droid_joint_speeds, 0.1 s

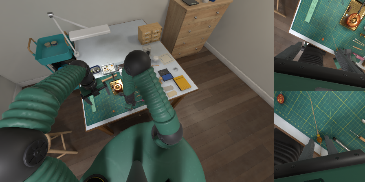R joints 0 42 3 131 -13 7 -22, 369 -183 761, 0 0 -100, 61 -80 0, 34. L joints -23 23 8 95 -4 62 32, 450 -18 1014, 0 0 -100, 0 -100 0, 110. Torso joints 619. Base. Camera 88 -40 1589, 40 -29 -87, -59 -81 0

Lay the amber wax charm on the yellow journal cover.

[-0.01, 0.01, -0.01, 0.01, 0.00, -0.02, 0.01, 0.69, 0.00, -0.01, 0.00, 0.01, 0.00, 0.00, 0.00, 0.00, 0.000, 0.000, 0.000, 0.00]
